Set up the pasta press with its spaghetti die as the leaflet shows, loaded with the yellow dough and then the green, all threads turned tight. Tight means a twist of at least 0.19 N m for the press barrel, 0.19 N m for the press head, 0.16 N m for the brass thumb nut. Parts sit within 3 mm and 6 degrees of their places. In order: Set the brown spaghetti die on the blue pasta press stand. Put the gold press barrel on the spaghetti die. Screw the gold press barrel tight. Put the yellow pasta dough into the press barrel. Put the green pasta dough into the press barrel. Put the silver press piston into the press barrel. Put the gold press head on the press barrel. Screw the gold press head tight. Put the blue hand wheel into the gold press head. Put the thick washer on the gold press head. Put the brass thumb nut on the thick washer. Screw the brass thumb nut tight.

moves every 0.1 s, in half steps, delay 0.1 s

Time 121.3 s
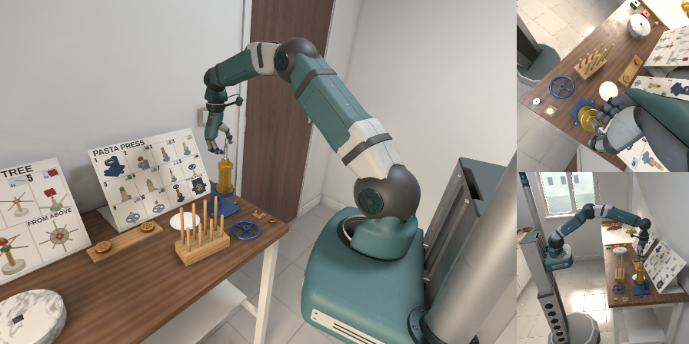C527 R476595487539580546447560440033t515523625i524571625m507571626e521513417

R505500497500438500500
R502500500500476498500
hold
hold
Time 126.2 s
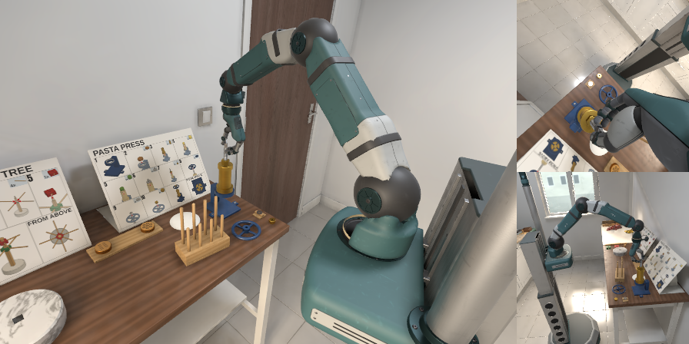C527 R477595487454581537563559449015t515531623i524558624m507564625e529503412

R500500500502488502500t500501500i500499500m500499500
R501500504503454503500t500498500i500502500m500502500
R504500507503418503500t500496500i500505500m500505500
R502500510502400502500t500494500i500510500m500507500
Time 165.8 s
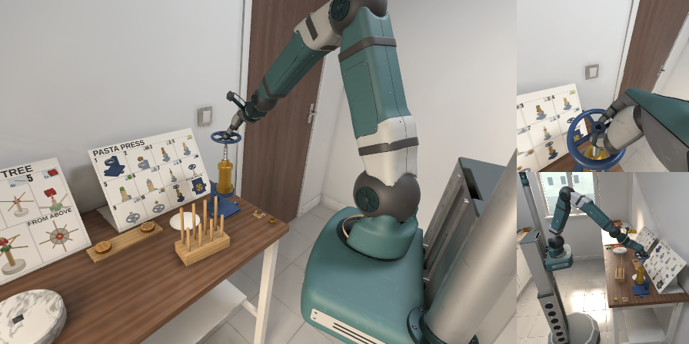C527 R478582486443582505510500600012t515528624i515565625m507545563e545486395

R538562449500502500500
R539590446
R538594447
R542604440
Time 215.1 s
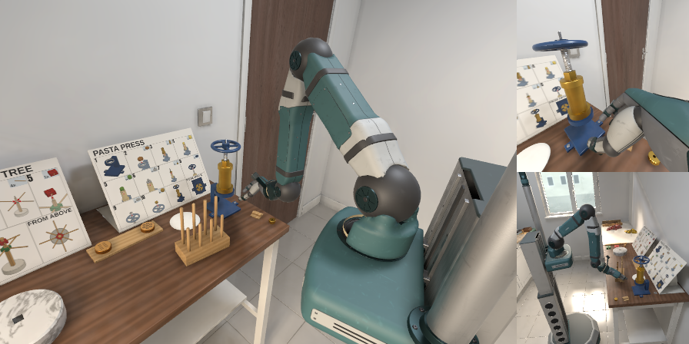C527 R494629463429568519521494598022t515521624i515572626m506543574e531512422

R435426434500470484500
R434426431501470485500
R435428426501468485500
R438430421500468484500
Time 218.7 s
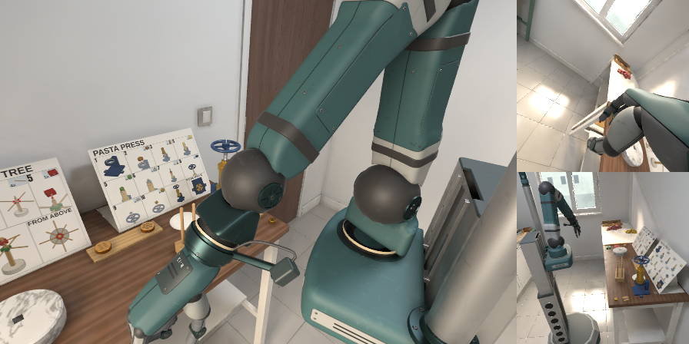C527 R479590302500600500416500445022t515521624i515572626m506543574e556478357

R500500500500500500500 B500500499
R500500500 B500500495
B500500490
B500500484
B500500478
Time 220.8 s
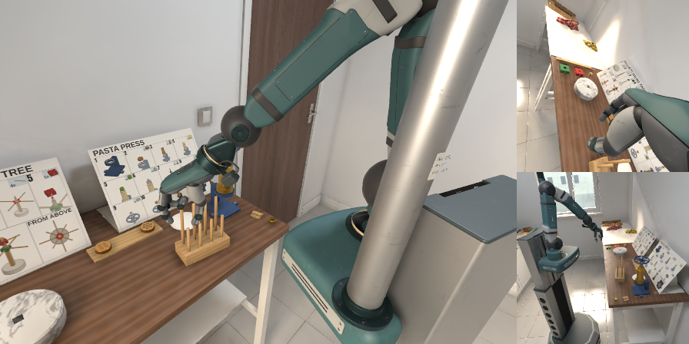C527 R467590372500600500400500506022t515521624i515572626m506543574e561478370

B500500413
B499500412
B499500411
B499500410
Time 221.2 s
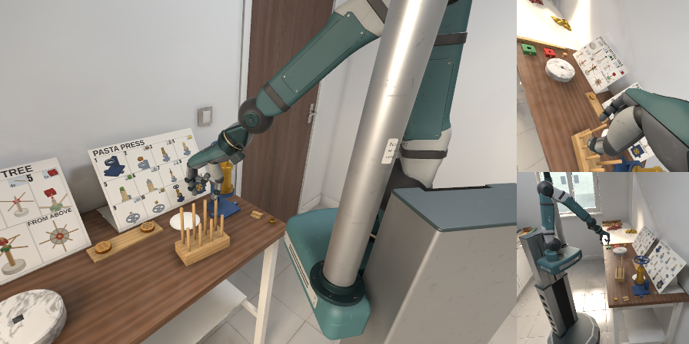C527 R474590399500600500405500531022t515521624i515572626m506543574e565478374

B500500410
B500500411
B500500411
B499500412
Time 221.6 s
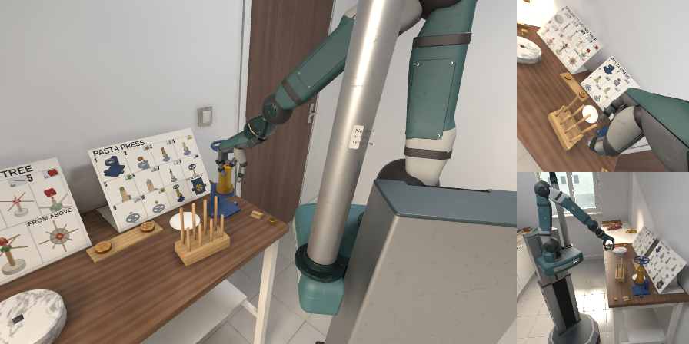C527 R489590425500600500416500555022t515521624i515572626m506543574e570478377

B499500413
B500499415
B500499416
B500499419
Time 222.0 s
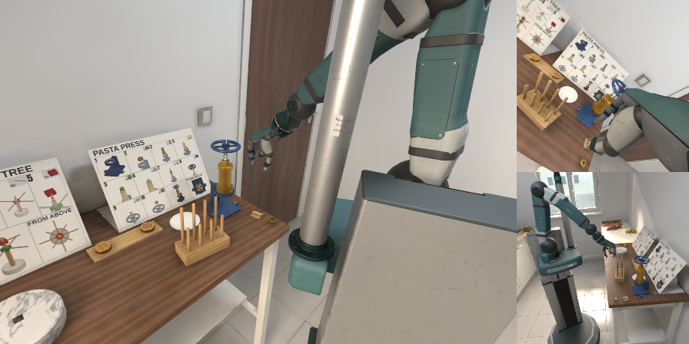C527 R509590445500600500433500574022t515521624i515572626m506543574e576478378

B499499422
B499499424
B499499427
B500499430
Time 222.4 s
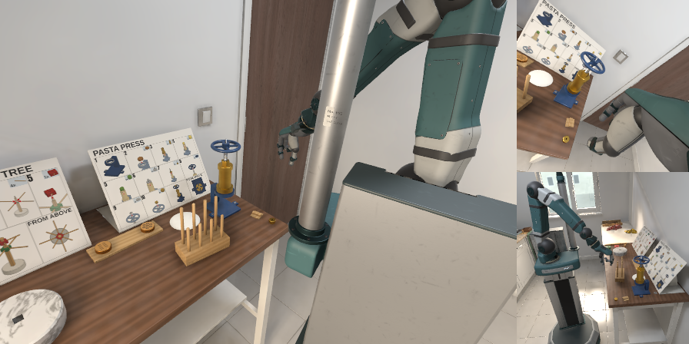C527 R532590458500600500451500587022t515521624i515572626m506543574e581478378

B500499434
B500499439
B499499444
R500500498 B499499448
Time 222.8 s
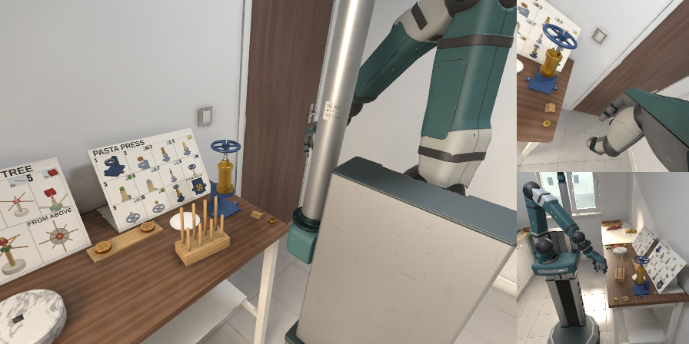C527 R553590465500600500470500595022t515521624i515572626m506543574e585478377

B499499451
B500499456
B500499462
B500499468
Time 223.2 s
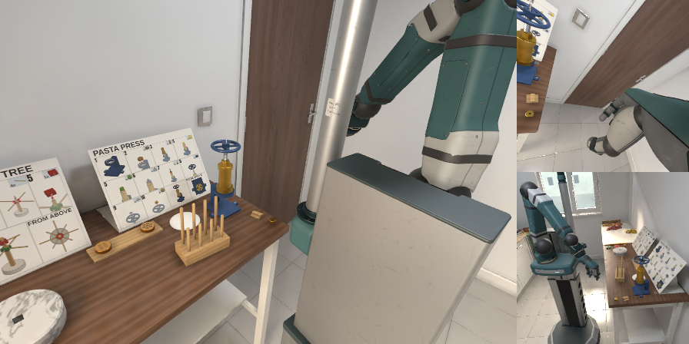C527 R569590468500600500484500599022t515521624i515572626m506543574e588478375

B499499473
B499499477
B499499482
R498500500 B500499488
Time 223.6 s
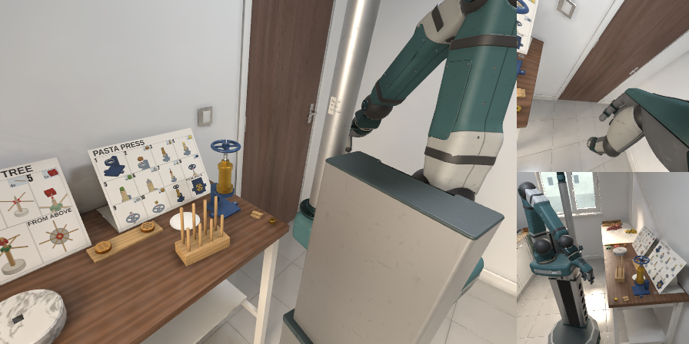C527 R578590468500600500492500600022t515521624i515572626m506543574e590478375

B500499494
B501499500
B504499506
B509499512
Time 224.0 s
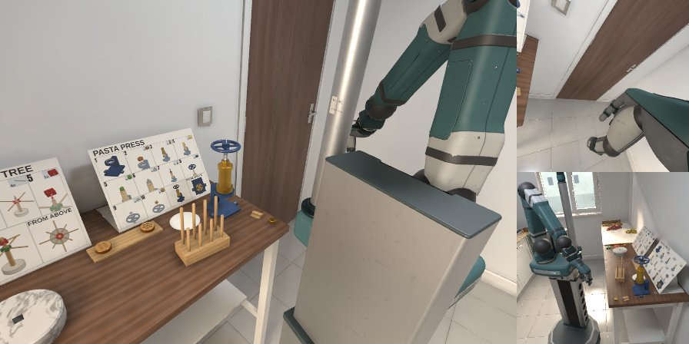C527 R581590468500600500494500600022t515521624i515572626m506543574e590478374

B515499519
B520500526
B524500533
B529501539
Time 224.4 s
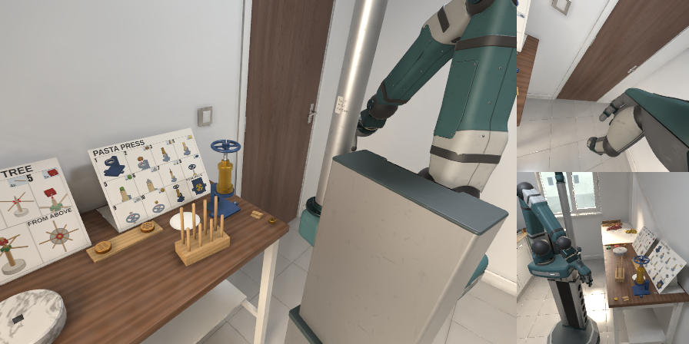C527 R582590471500600500491500600022t515521624i515572626m506543574e594478378

B534501545
R500500502 B539502551
B543503555
R498500500 B547503558
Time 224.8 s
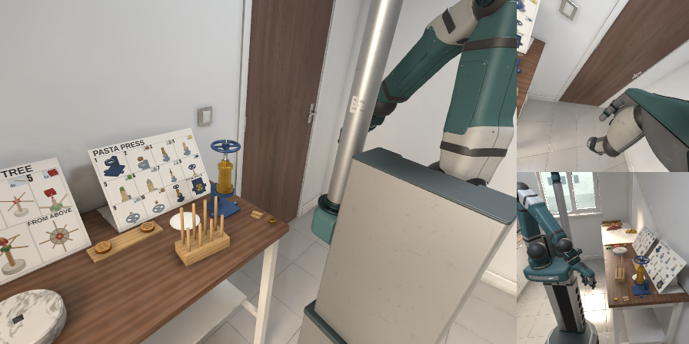C527 R582590479500600500482500598022t515521624i515572626m506543574e603478387

B551504560
B554504563
R500500500 B558505566
B561506568
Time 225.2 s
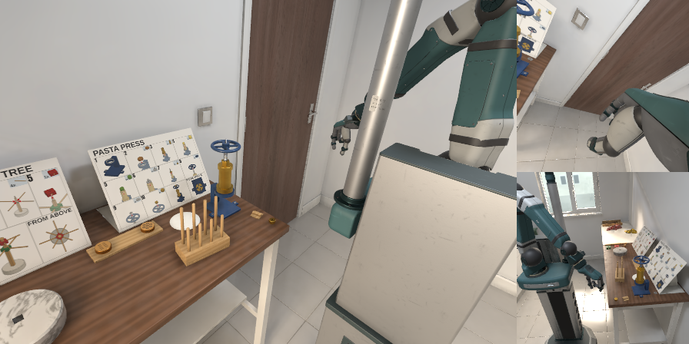C527 R580590490500600500466500594022t515521624i515572626m506543574e615478403

B564506570
B567506569
B570506570
B572507573
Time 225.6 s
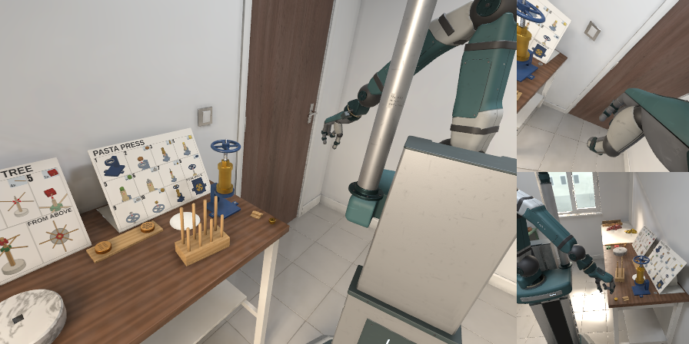C527 R574590503500600500448500585022t515521624i515572626m506543574e627478425

B573507574
B574507573
B576507573
B577507575
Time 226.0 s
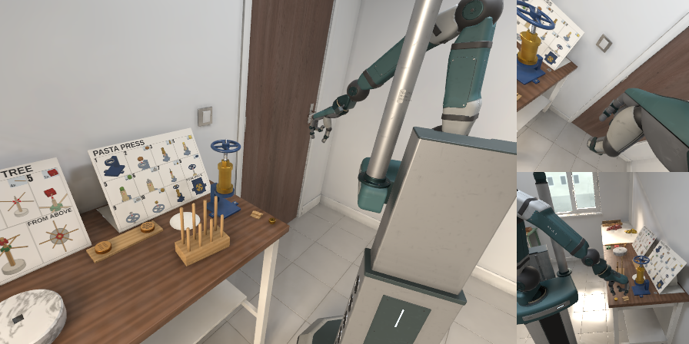C527 R565590517500600500430500572022t515521624i515572626m506543574e634478453

B577507576
B577507576
B577507576
B577506576
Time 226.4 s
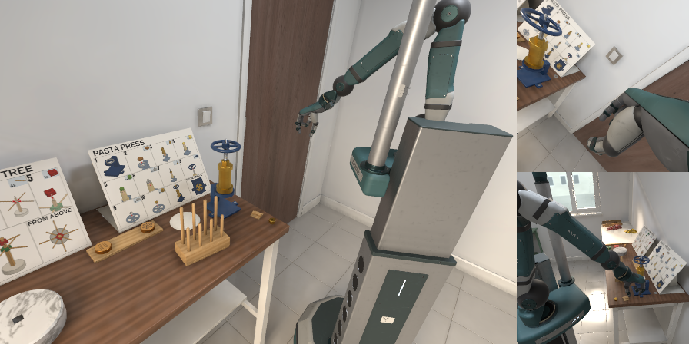C527 R553590530500600500415500553022t515521624i515572626m506543574e635478484

B576506575
B575506574
B574506573
B572505570
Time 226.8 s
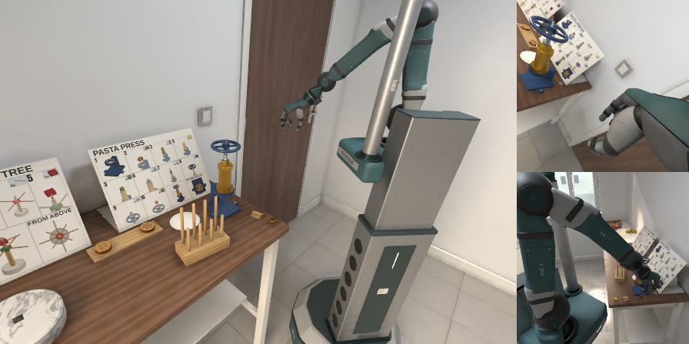C527 R539590540500600500405500532022t515521624i515572626m506543574e629478514

B570505567
B569505567
B565504564
B562504560
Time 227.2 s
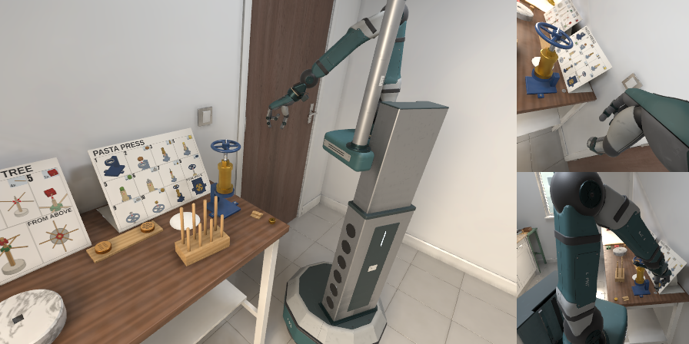C527 R523590546500600500401500511022t515521624i515572626m506543574e617478540

B559503557
B557503554
B553503551
B549502547
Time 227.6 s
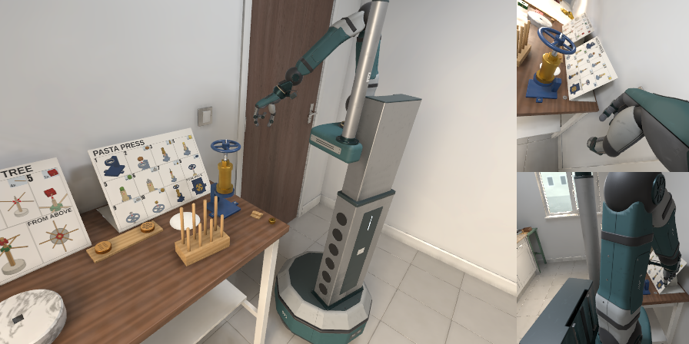C527 R509590548500600500400500492022t515521624i515572626m506543574e603478559

B546502542
B541501539
B537501535
B533501531
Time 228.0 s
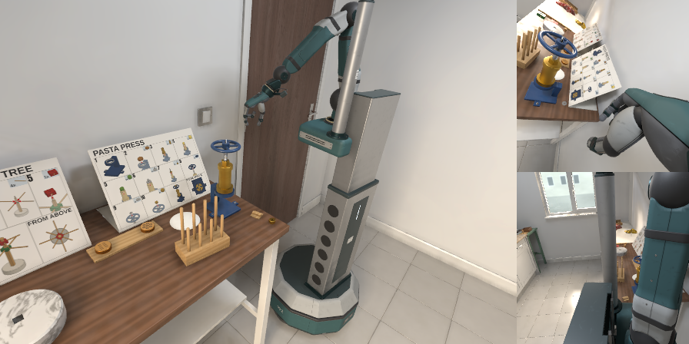C527 R498590548500600500402500478022t515521624i515572626m506543574e589478572

B528500526
B523500521
R500500502 B518500517
B514500515
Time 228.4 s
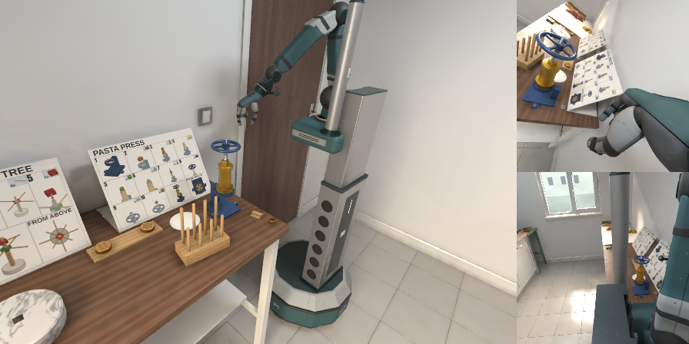C527 R491590548500600500405500470022t515521624i515572626m506543574e580478580

B509500510
hold
hold
hold
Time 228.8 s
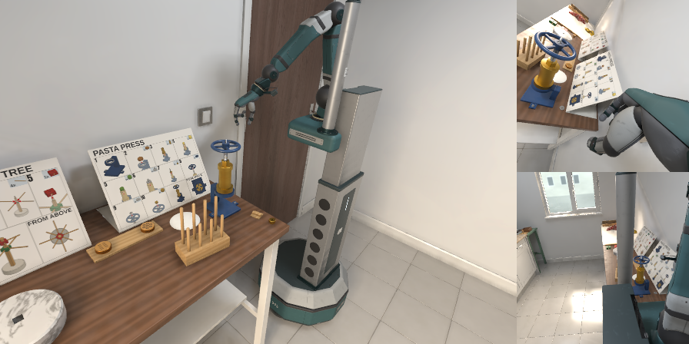C527 R489590548500600500405500468022t515521624i515572626m506543574e577478582

hold
hold
hold
hold
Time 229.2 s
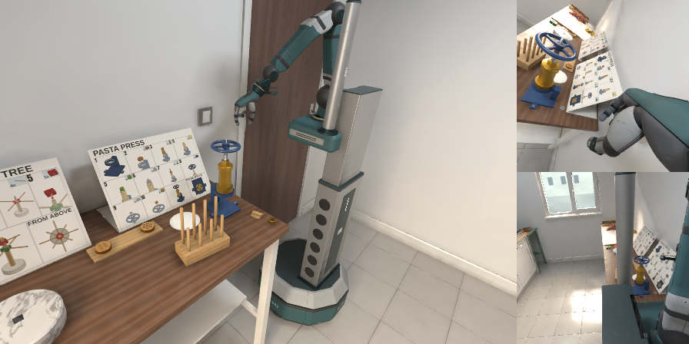C527 R489590548500600500405500468022t515521624i515572626m506543574e577478582

Ri499501500
Rt500494501i499508501
Rt500483502i499519501
Rt500473500i500524499
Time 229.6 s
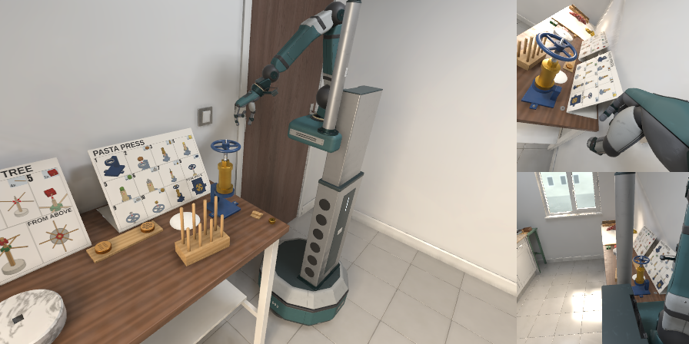C527 R489590547500600500405500467024t515520624i515575626m506543574e577478582

Rt500474498i501524497
Rt500483497
R500500502
hold
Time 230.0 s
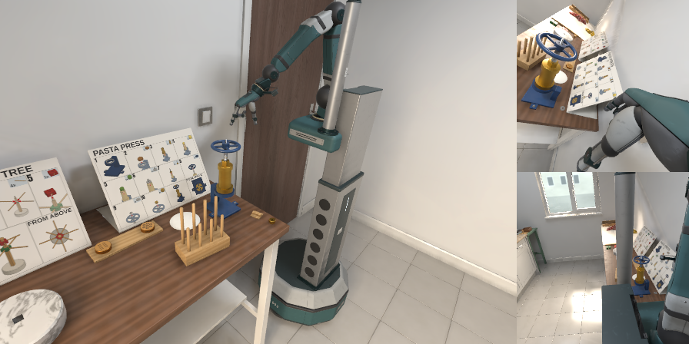C527 R489590547500600500405500467068t515490624i515604624m506543574e577478582

hold
Rt501514502i500491502
Rt501516500i500489502
Rt500514498i500487501
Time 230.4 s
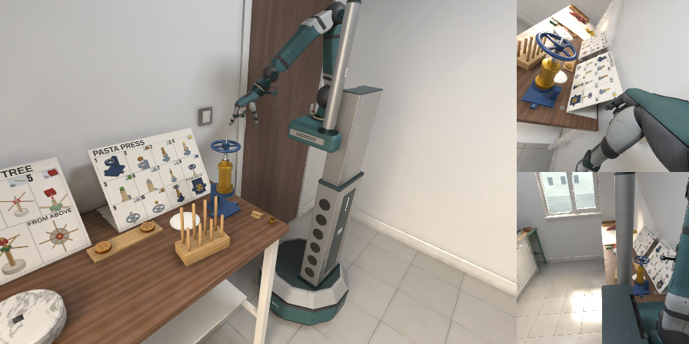C527 R489590548500600500405500468067t515491624i515603625m506543574e577478582

Rt500509493
Rt500511485i500497497
R498502498t501510485i500494488
R489520488500498500500t501511489i501489482
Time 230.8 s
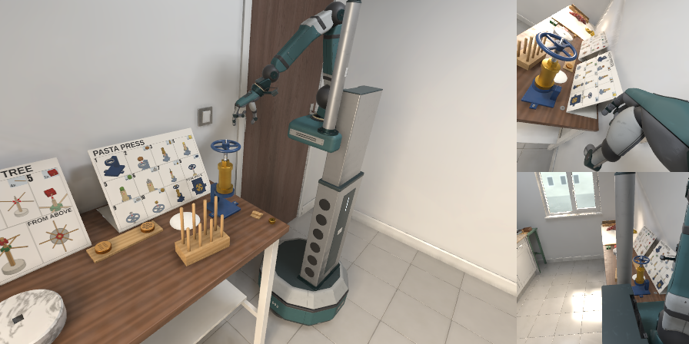C527 R489590548500600500405500468041t516510617i515589626m506543574e577478582

R480542474500496500500t500504496i501490485
R469564460500494500500t500505498i501491492
R461580451500492500500t500503499i499501502m500500499
R457588446500492500500t500503500i500496500m500501500
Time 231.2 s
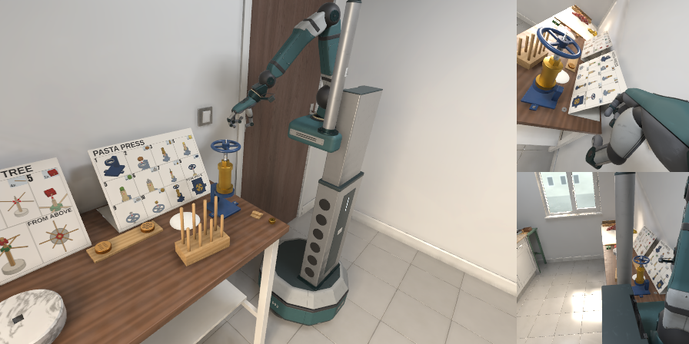C527 R485598543500600500406500465025t516519607i517575608m506543574e567480578

R457588444500492502500t499500500i500497498
R457588444498492502500t500501500i501494497m500500497
R457588444498492502500i500499499m500499500
R457588444498492502500t501500500i500498500
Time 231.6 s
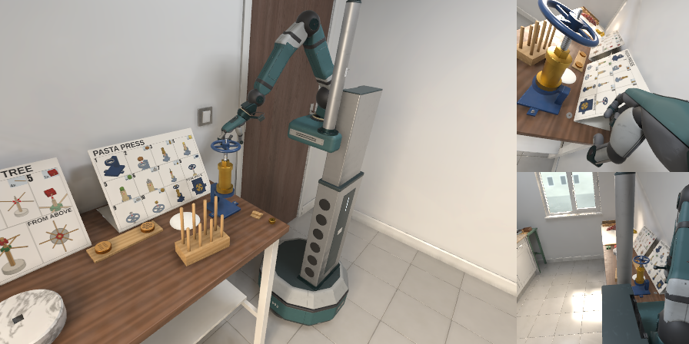C527 R476616532501600500409501459021t516522606i517572607m506544573e546490567

R457588444500494502500i500501500m500500502
R457588444498494500500
R457586446498494500500
R465582454
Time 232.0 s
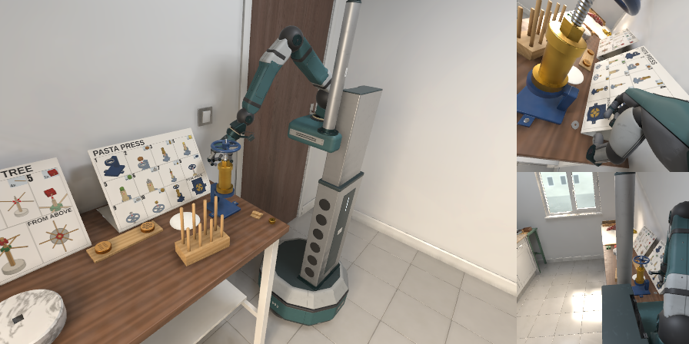C527 R467635520501600500411501455020t517522606i517571607m506543574e530506556

R474572465498496502500
R486556481
R494540493
R500520498
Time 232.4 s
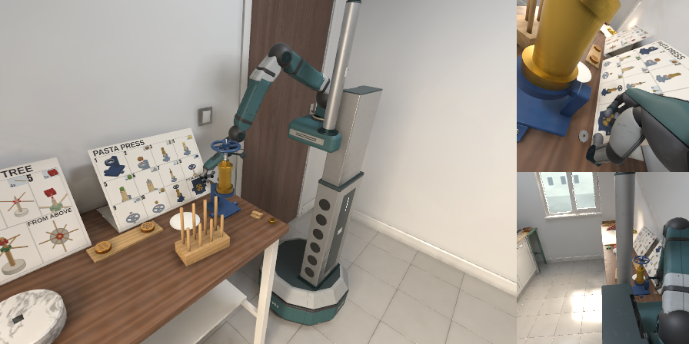C527 R461650513500600500412500452021t517522606i517572607m506543574e522520550

hold
R500500500
hold
hold
hold
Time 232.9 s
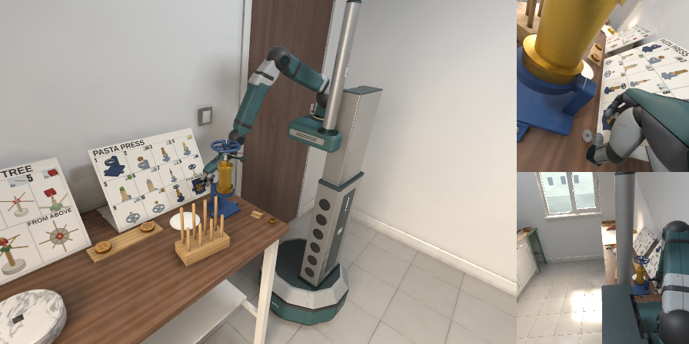C527 R461653513500600500412500452021t517522606i517572607m506543574e521523549

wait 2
R498516502502496502500
R498534502505492503500
R498542502507490503500
R499542504507490503500
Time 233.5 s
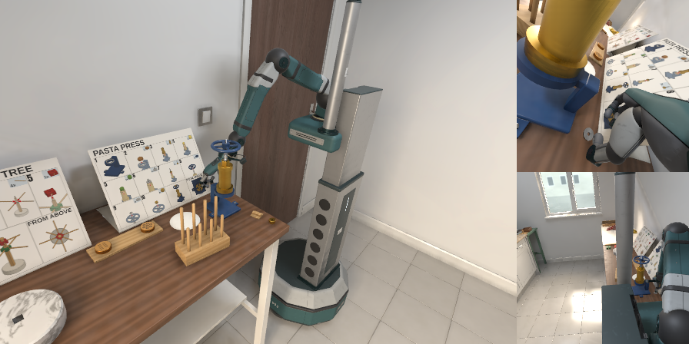C527 R461656513499600502413500450021t517522606i517572607m506543574e519525549

R499538504505492503500
R498534502505494503500
R498526500
R500520500
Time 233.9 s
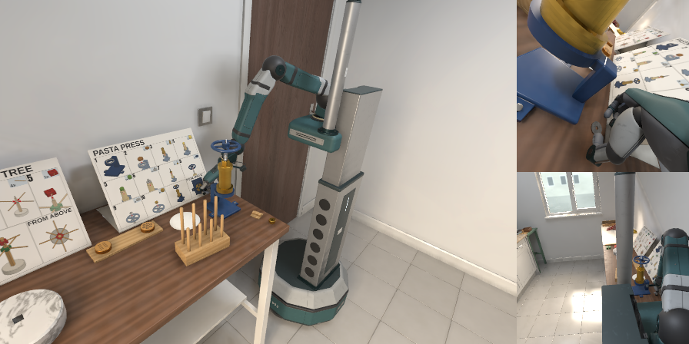C527 R460665514497600506417500445021t517522606i517572607m506543574e517532547

R500510502
hold
Ri500500501
hold
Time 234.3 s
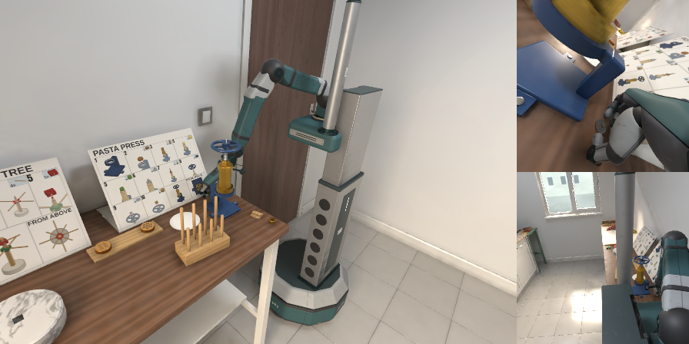C527 R460667514496600506417500445021t517522606i517572607m506543574e516534547

Rt500505500i500496501
hold
Ri500496500
Ri500495500
Rt500501500
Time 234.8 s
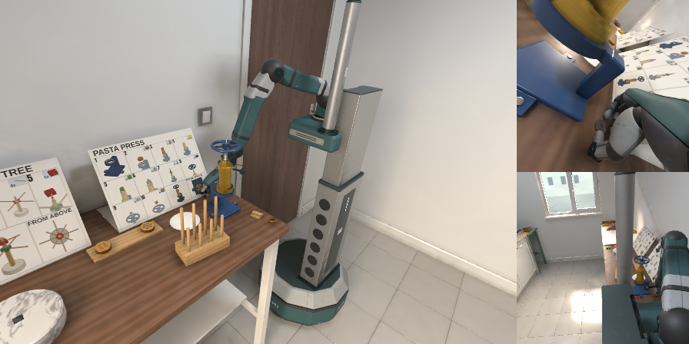C527 R460667514496600506417500445014t517526606i517568607m506543574e516534547

Rt500502500i500496501
Rt501503500i501496501
Rt501503500i501496501
Rt500503500i500495500
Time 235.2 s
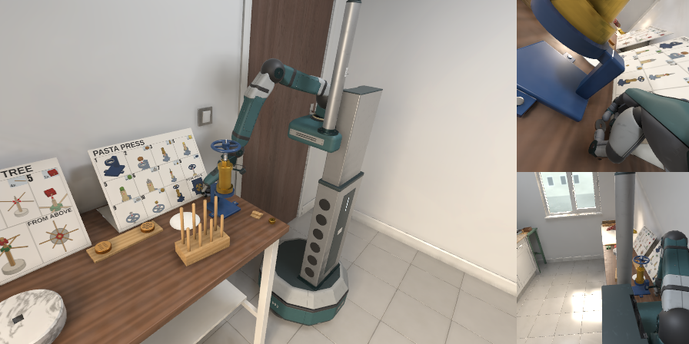C527 R460667514496600506417500445009t517529606i518563607m506543574e516534547

Rt500500499i500499500
Rt500502498i500498498m500500498
Rt500503498i500497498m500500497
Rt500504499m500500497
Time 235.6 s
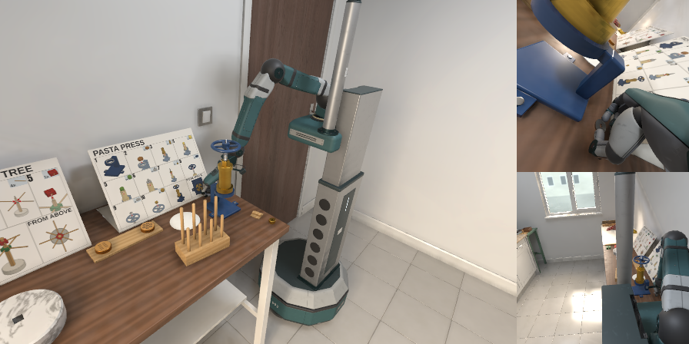C527 R460667514496600506417500445009t517529606i518562607m506543573e516534547

Rm500500497
Ri501496499m500500497
Rm500500497
hold
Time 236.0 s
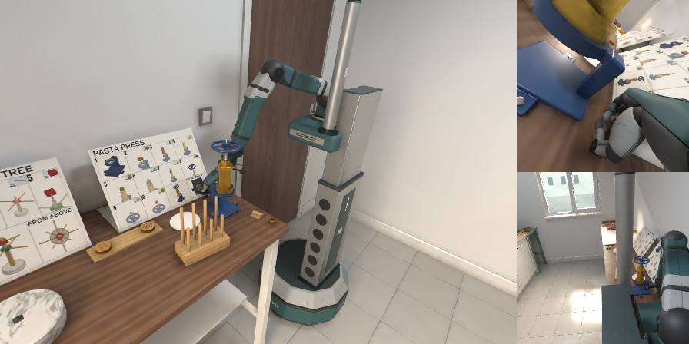C527 R460667514496600506417500445008t517530607i518563607m506544569e516534547

R500500500m500500497
R500496500
R500488500
R500482500m500501498
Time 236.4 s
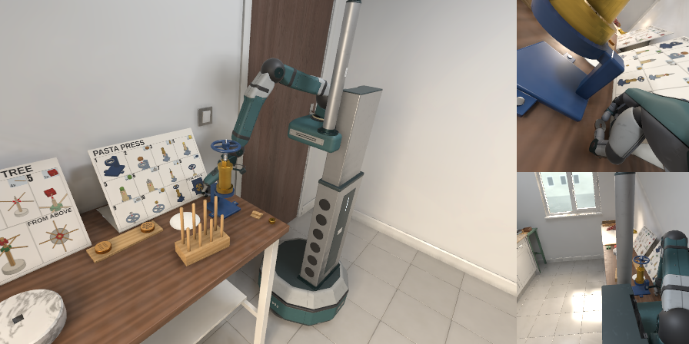C527 R460667514496600506417500445008t517530607i518563608m506544566e516534547

R500478500
R500468500
R504456501500500500500
R513442505
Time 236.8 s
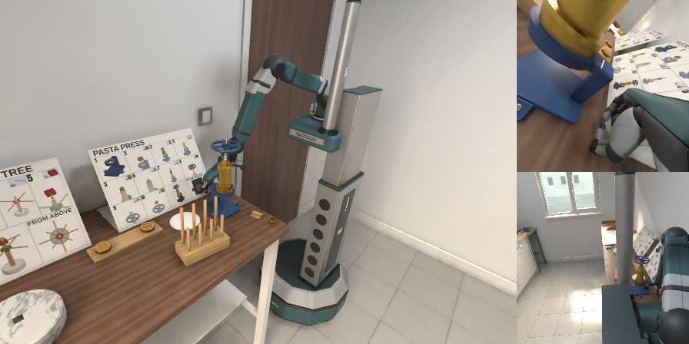C527 R460661514496600506417500445009t517530607i518563608m506545565e518530548

R523430509
R531424512500498500500
R533420511
R535420511
